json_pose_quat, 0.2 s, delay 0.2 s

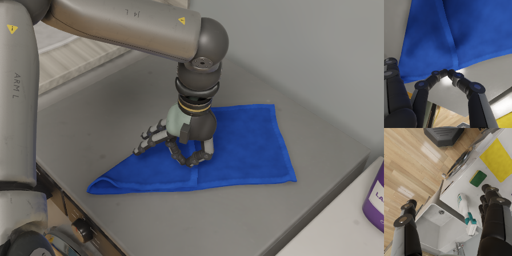R 552 21 1183, 0 0 -100, 0 100 0, 126, tips 0 -75 145, 23 74 147, 0 74 147, -23 74 147. L 272 652 916, -5 2 -100, 96 -29 -5, 0, tips 0 7 145, 23 -97 134, 0 -7 148, -23 -96 134. Camera 258 -8 1656, 2 71 -70, 100 2 5
{"right": {"position": [0.552, 0.021, 1.183], "rotation": [0.001, 0.000, -1.000, 0.002], "gripper": 0.126, "thumb": [0.000, -0.075, 0.145], "index": [0.023, 0.074, 0.147], "middle": [0.000, 0.074, 0.147], "ring": [-0.023, 0.074, 0.147]}, "left": {"position": [0.272, 0.652, 0.916], "rotation": [0.022, -0.802, -0.596, 0.016], "gripper": 0.000, "thumb": [0.000, 0.007, 0.145], "index": [0.023, -0.097, 0.134], "middle": [0.000, -0.007, 0.148], "ring": [-0.023, -0.096, 0.134]}}

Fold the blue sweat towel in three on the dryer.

{"right": {"rotation": [0.000, 0.000, -1.000, 0.001]}, "left": {"position": [0.273, 0.654, 0.911], "rotation": [0.031, -0.789, -0.614, 0.021], "gripper": 0.003, "thumb": [0.000, 0.017, 0.145], "index": [0.023, -0.100, 0.132], "middle": [0.000, -0.015, 0.147], "ring": [-0.023, -0.099, 0.133]}}
